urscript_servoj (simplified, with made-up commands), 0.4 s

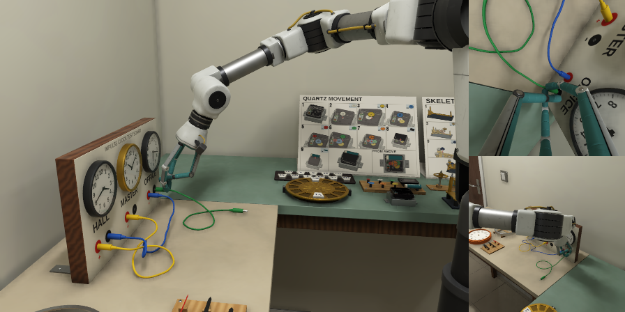R joints 92 67 -115 87 -105 43 -145, 620 -421 61, 45 -4 -89, 89 -8 45, 14, tips 0 28 181, 6 -1 198, -6 -1 198. Torso joints 453. Camera 405 567 433, 3 -96 -27, -100 -3 0
servoj([1.6001, 1.1636, -2.0092, 1.5243, -1.8297, 0.7507, -2.5292])
rq_move(234)
set_thumb([0.000, 0.028, 0.181])
set_index([0.006, -0.001, 0.198])
set_middle([-0.006, -0.001, 0.198])
set_torso([0.453])

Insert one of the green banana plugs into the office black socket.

servoj([1.6011, 1.1751, -2.0077, 1.5444, -1.8497, 0.7481, -2.5111])
rq_move(212)
set_index([-0.018, 0.002, 0.190])
set_middle([0.018, 0.000, 0.190])
